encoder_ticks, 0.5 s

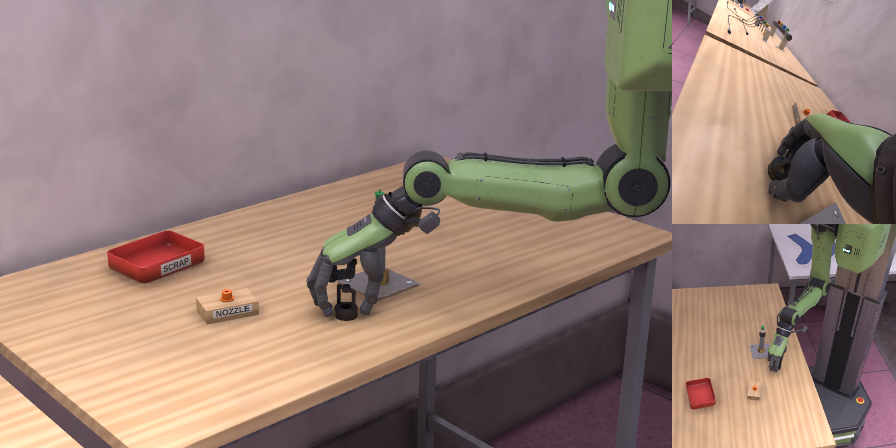R joints -7 -5 102 -56 -7, 456 -120 817, 5 0 -100, 99 9 5, 39, tips 15 20 124, 24 74 126, 7 74 126, -10 41 61. Torso joints 807. Base. Camera 402 1351 1528, 4 -93 -37, -100 -5 0
1970,1995,3210,1415,1965,39,15,20,124,24,74,126,7,74,126,-10,41,61,807,0,0,2048

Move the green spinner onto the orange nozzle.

1973,1992,3280,1342,1960,42,15,19,124,24,76,126,7,74,126,-10,40,66,807,0,0,2048
